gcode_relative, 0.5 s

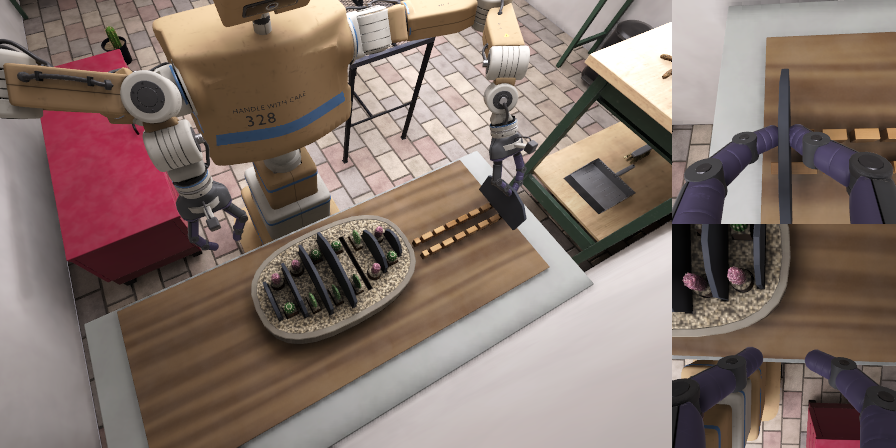R 367 -247 223, 24 0 -97, 0 -100 0, 31, tips 0 -24 146, 0 24 147. L 506 445 132, 66 4 -75, 3 -100 -2, 1, tips 0 9 145, 0 -9 146. Base. Camera 729 -197 872, -40 23 -89, 46 89 3

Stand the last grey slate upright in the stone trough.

T1 G91 G1 X-0.3 Y-0.1 Z0.1 A0.0 B0.0 C0.0 S31.0
T2 G91 G1 X-0.5 Y-0.2 Z101.9 A0.0 B0.0 C0.0 S0.0
